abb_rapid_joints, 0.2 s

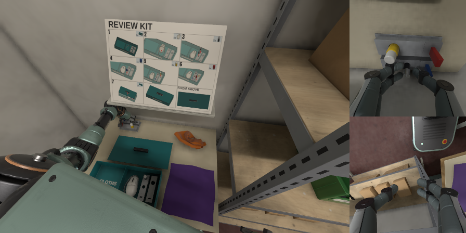R joints -46 5 135 0 -79 -84, 220 -259 879, 18 -5 -98, 4 100 -4, 39, tips 0 -29 146, 12 27 147, -12 27 147. L joints 20 33 55 34 -58 -97, 561 544 847, 36 8 -93, -21 98 0, 19, tips 0 19 145, 12 -17 147, -12 -18 146. Torso joints 839. Base. Head 22 50. Camera 123 30 1596, 60 24 -77, 37 -93 0
T_ROB_R: MoveAbsJ [-45.6,5.5,135.0,0.4,-79.2,-83.5], vmax, fine, tool0;
T_ROB_R: g_MoveTo 39.1;
T_ROB_R: Set_thumb [0.0,-28.8,145.6];
T_ROB_R: Set_index [11.5,27.4,146.9];
T_ROB_R: Set_middle [-11.5,27.4,146.9];
T_ROB_L: MoveAbsJ [20.0,33.1,55.0,34.2,-58.4,-97.4], vmax, fine, tool0;
T_ROB_L: g_MoveTo 18.7;
T_ROB_L: Set_thumb [0.0,18.6,145.3];
T_ROB_L: Set_index [11.5,-16.9,147.0];
T_ROB_L: Set_middle [-11.5,-17.5,146.5];
Set_torso [838.7];
Set_base [0.0,0.0,0.0];
Set_head [22.0,50.0];

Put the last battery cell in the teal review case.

T_ROB_R: Set_thumb [0.0,-28.6,145.7];
T_ROB_R: Set_index [11.5,28.5,146.8];
T_ROB_R: Set_middle [-11.5,28.5,146.8];
T_ROB_L: MoveAbsJ [19.9,33.1,55.1,34.1,-58.5,-97.2], vmax, fine, tool0;
T_ROB_L: g_MoveTo 13.1;
T_ROB_L: Set_thumb [0.0,14.6,145.3];
T_ROB_L: Set_index [11.5,-11.9,146.0];
T_ROB_L: Set_middle [-11.5,-13.6,146.5];
Set_base [0.1,0.1,0.0];
